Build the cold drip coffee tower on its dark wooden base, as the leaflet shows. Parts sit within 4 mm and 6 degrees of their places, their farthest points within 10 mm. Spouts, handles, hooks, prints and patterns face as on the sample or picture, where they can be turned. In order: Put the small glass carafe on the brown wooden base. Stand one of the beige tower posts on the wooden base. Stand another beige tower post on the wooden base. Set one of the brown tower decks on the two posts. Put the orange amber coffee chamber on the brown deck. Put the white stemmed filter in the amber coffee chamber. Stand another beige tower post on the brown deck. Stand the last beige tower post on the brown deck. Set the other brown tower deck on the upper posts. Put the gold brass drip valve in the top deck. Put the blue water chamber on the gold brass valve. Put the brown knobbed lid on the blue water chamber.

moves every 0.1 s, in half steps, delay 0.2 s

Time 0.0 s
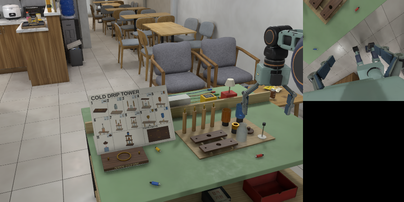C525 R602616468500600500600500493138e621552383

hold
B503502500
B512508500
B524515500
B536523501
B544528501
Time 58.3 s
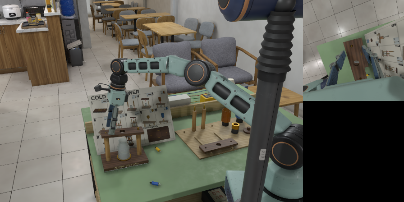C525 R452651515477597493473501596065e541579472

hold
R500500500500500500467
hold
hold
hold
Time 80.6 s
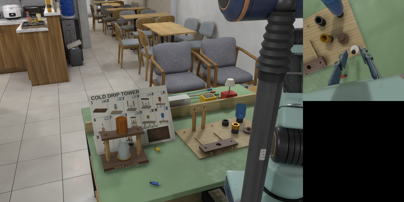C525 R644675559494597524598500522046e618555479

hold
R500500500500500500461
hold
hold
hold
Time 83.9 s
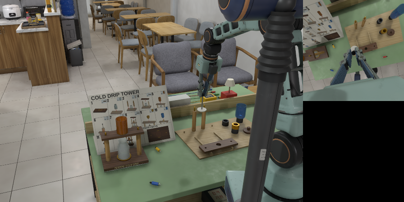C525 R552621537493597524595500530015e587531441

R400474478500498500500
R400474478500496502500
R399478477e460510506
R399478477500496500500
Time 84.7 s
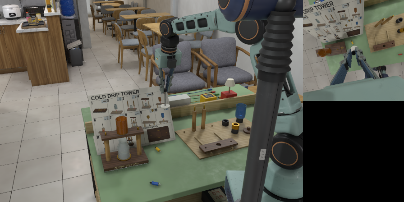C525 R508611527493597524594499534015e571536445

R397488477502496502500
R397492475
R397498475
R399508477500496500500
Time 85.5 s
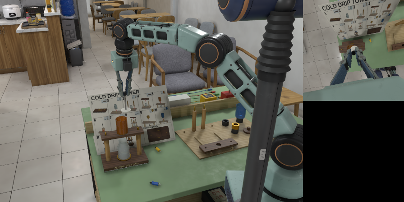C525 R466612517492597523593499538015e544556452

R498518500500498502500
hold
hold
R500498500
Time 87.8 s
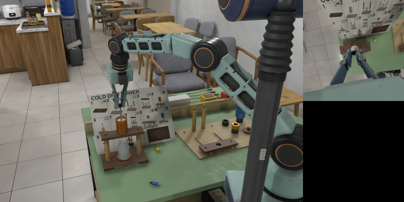C525 R464625517491597523592499539015e543557453

R500510500
R500512500
R500512500
R500510500
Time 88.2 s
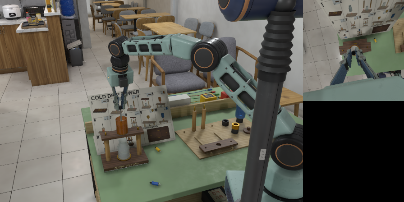C525 R464627517491597523592499539015e543557453

R500510500
R500512500
R500512500
R500512500
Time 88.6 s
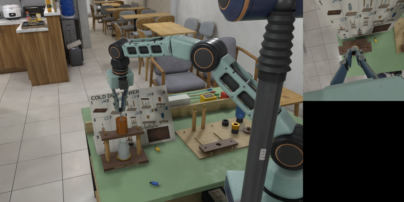C525 R464630517491597523592499539015e543557453

R500510500
R500510500
R500512500
R500512500
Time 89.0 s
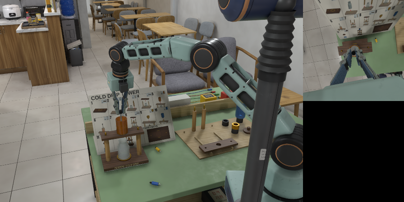C525 R464632517491597523592499539015e543557453

R500512500
R500510500
R500510500
R500510500
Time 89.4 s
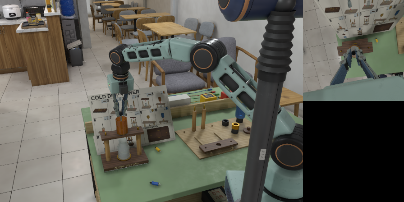C525 R464635517491597523592499539015e542558453

R500512500
R500512500
R502512498
R500500500500500500500
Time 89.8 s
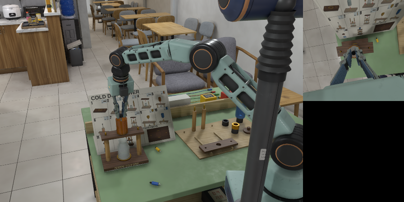C525 R464637518491597523592500539015e542558453

hold
hold
hold
hold
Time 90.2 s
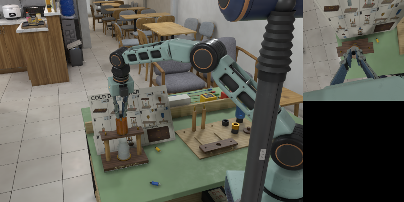C525 R464637518491597524592500539015e542558453

hold
R500500500500500500527
hold
hold
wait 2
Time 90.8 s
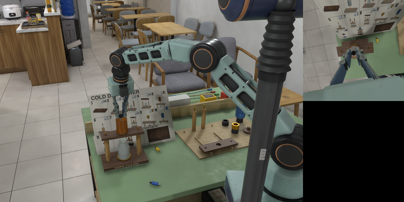C525 R464637518491597524592500539030e542557453

hold
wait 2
R503484495
R506464491
R509440487
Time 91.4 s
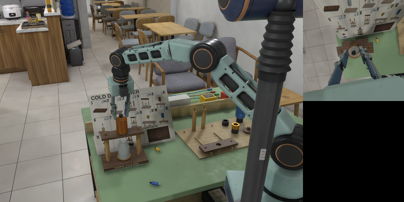C525 R464636517491597523592500539042e543557452

R513430488500500500510
R530436502500496500500
R551452519502490502500
R574474538502486502500
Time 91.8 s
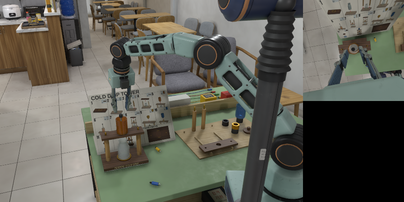C525 R466623515490597524592500539044e547551450

R590486547502484502500
R595498552502484502500
R597504553504482503500
R594508552504482503500
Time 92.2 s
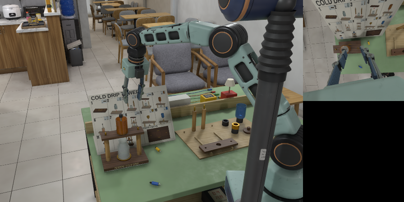C525 R483618524486596524587501549052e562542451

R594512552504484503500
R595516554504482503500
R595518554502482502500
R593518554502484502500
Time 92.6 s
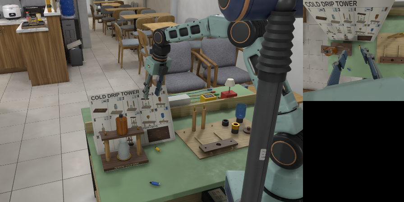C525 R504621535480595524580502560052e574538452

R591520553504484503500
R592522551504482503500
R593524554504482503500
R591528553504482503500
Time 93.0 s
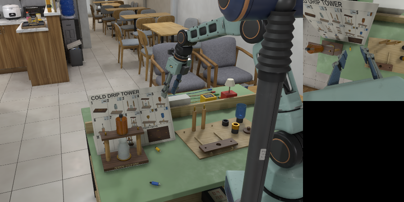C525 R524625547474594523571502570052e584538457

R589528553504482503500
R589530553504484503500
R591532555504484503500
R589534553504484503500
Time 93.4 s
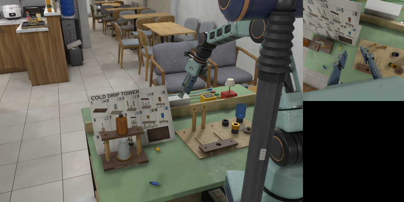C525 R544631558469593521561502580052e593541465

R585536554504484503500
R585542554504482503500
R581544551505484503500
R576550548504486503500e537552546
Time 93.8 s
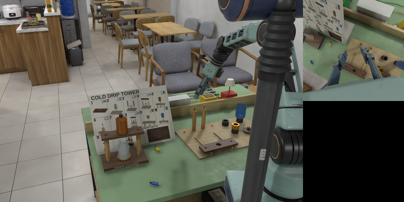C525 R563638570464591519550502587052e604550476

R561552543504488503500
R539548530502492500500
R519536516502496500500
R507518507
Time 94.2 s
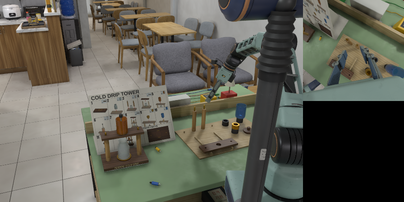C525 R578649580460590517540501592052e611561486

hold
hold
hold
hold
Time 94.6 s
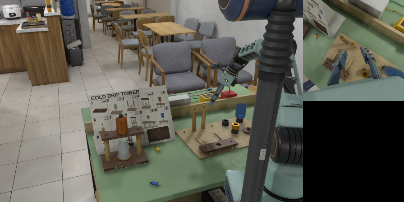C525 R580653582459590517539500592052e612563487

hold
hold
R493510503
R487524505
R482540507
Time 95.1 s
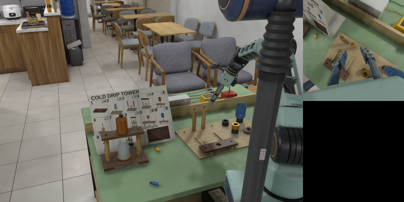C525 R579653582460590517539500592052e611563487

R478548508500500498500
R476552509
R476550509
R482544511
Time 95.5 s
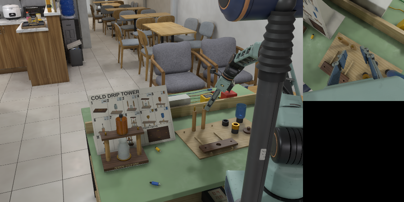C525 R575663584460590517539500592052e609568491

R486536507
R489526506
R491518504
R496510501
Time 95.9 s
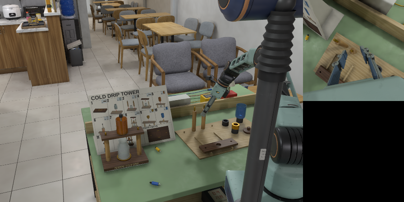C525 R571671586460590517539500592052e608573494

hold
hold
R500498500500500500460
R500500500500500500460
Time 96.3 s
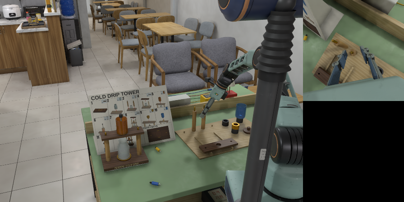C525 R571673586460590517539500592052e607574494

R500500500500500500460
hold
hold
hold
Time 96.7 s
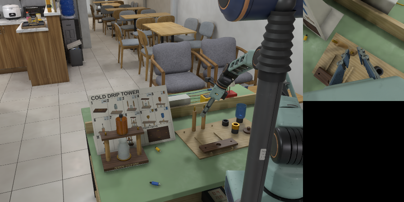C525 R571673586460590517539500592021e607574494

hold
hold
R500484500
R500464500
R500446500
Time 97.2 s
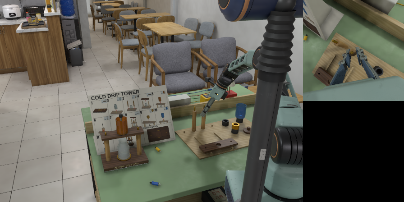C525 R571672586460590517539500592021e607573494

R500434500
R500416500
R500400500
R498396500
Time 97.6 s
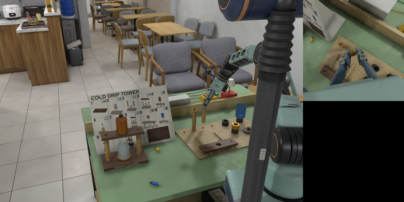C525 R571657586460590517539500592021e607567491

R493398496
R474408487
R454420474
R434432462500498500500
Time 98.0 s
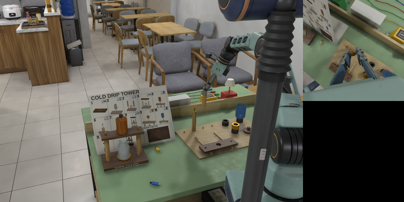C525 R568635584460590517539500592021e605560486

R425442456
R418448451
R416454450
R416460450498498500500
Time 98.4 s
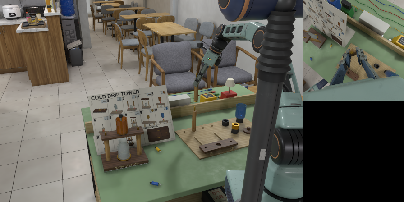C525 R553622575461590517539499592021e598551477

R414462450
R412464449500498502500
R413466447500498502500
R411470447
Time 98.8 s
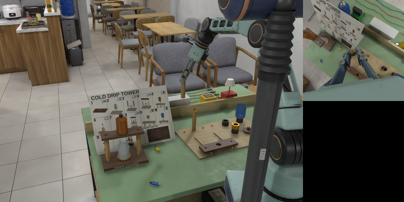C525 R534613564460590516538500593021e591545470

R410472449500498500500
R409476447
R411478447500498500500
R409480447
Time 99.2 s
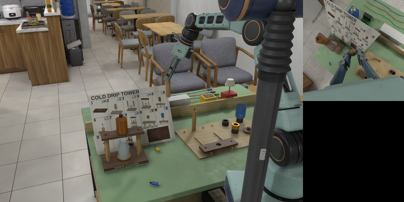C525 R514607552460590516537500593021e584542464

R407482446
R409486447500498502500
R407490446
R405496446
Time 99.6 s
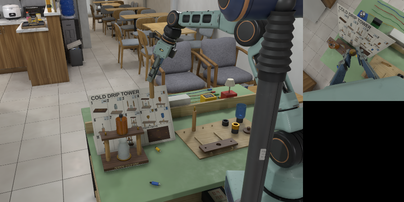C525 R494603540460591515536500593021e576542461

R407498444500498500500
R409504445
R409512447
R408522449502498502500
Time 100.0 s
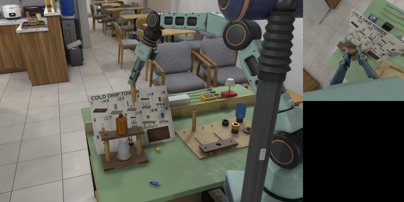C525 R474603528460591515535500594021e566545459

R410532449
R420546453
R431560459
R451574470500498500500
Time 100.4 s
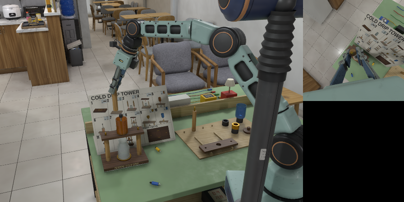C525 R455610517460590515534499594021e555550458

R468582479
R484566491
R496542497
R500518500
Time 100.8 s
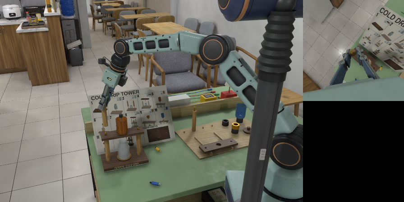C525 R446626513460590515534499594021e549554458

hold
R500500500
hold
hold
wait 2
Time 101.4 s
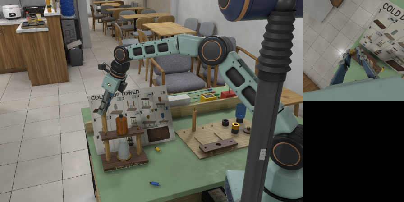C525 R446629513460590515534499594021e549555458

R500502500
R500506500
R500510498
R500512498
R500512500
R500512500
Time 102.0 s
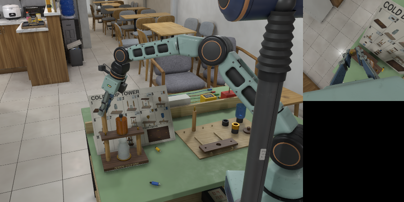C525 R446630512460590515534499594021e549555458

R500510500
R502510500
R502516500
R500518500
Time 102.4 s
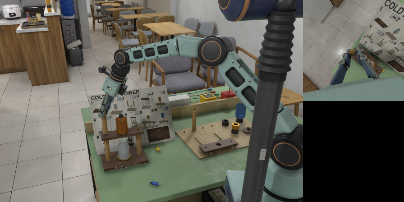C525 R446632512459590515534499594021e549555458

R500520500
R500524500e491506496
R502526500
R502528500
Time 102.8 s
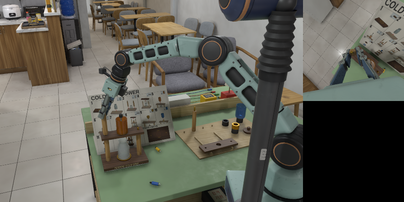C525 R446633512459590515534499594021e549555458

R500530500
R500532500
R498502502500500500500
R500498500498500498500
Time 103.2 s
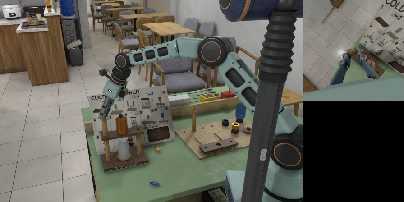C525 R446635512459590516534499594021e548555458

hold
hold
hold
hold
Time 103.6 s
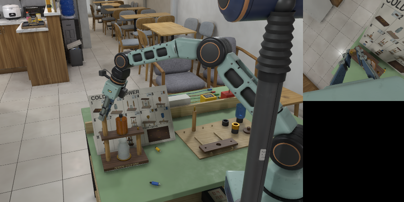C525 R446635512460590515534500594021e548556458

R503496496
R505496497500500498500
hold
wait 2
R502498498500500500527
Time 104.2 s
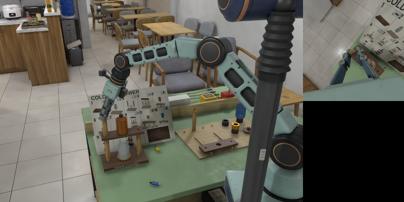C525 R446635512460591515534499594021e548556458

hold
hold
hold
hold
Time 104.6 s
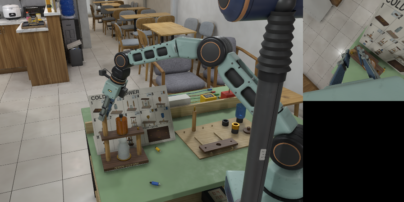C525 R447635512460591515534499594040e548555457

hold
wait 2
R507486497
R513468495
R524446493
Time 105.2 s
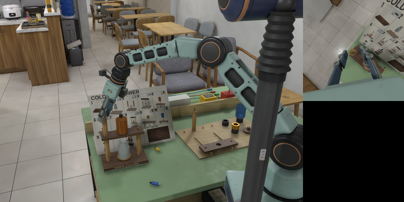C525 R447635512460591515534499594048e549555457

R531432490
R533424486
R535426491500502500504
R544440505498504500500
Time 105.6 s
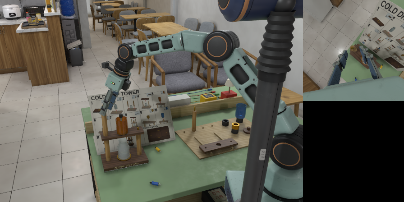C525 R453622510460590515534499594048e556547453

R555458519496504497500
R570478537496508497500
R582494549499510496500
R589504555497510495500
